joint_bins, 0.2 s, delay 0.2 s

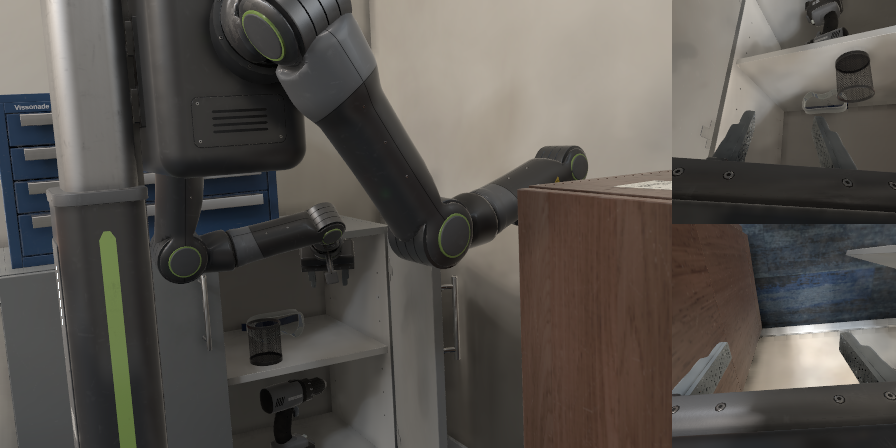R joints 35 -8 72 -5 -105 11, 579 -108 687, 2 0 -100, 0 100 0, 110. L joints -7 13 106 -29 -80 68, 408 443 643, 29 65 -70, -91 41 0, 57. Torso joints 609. Camera -227 -1019 989, 41 90 -14, 91 -42 -6

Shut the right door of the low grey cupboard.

128 128 128 128 128 128 255 145 114 138 120 108 108 107 128
